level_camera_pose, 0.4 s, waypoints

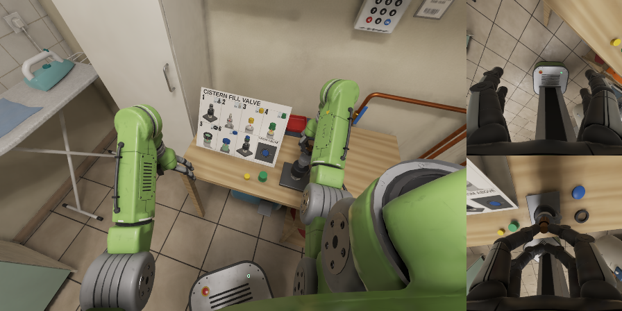R 290 601 442, 1 100 0, 91 -1 -41, 9, tips 18 -13 146, 18 13 146, -18 6 144, -18 -6 144. L -207 571 302, 0 100 0, 96 0 29, 126, tips 18 74 147, 18 -74 147, -18 -74 147, -18 74 147. Base. Camera 837, 0 82 57, 100 0 0
R572650360501600500591499459009t500500500i500500500m500500500r500500500 L448643326500600500596500529126t500500500i500500500m500500500r500500500 B500500500

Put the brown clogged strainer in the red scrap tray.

R579648381500600500591500459000t500508497i500487495m500495497r500505497 B501500500
